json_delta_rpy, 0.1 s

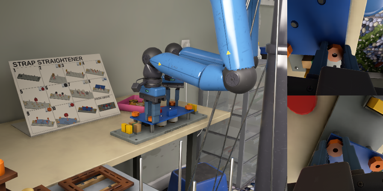R 315 -69 54, 0 0 -100, -94 -34 0, 27. L 295 170 54, 0 0 -100, -91 40 0, 27. Base. Camera -185 1143 404, 46 -86 -24, -88 -47 0

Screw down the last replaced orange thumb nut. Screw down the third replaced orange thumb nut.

{"right": {"rotation": {"roll": 0.0, "pitch": 0.0, "yaw": -8.5}, "grip": 0.00}, "left": {"position": {"x": 0.1, "y": -0.4, "z": -0.1}, "rotation": {"roll": 0.0, "pitch": 0.0, "yaw": -8.5}, "grip": 0.00}}
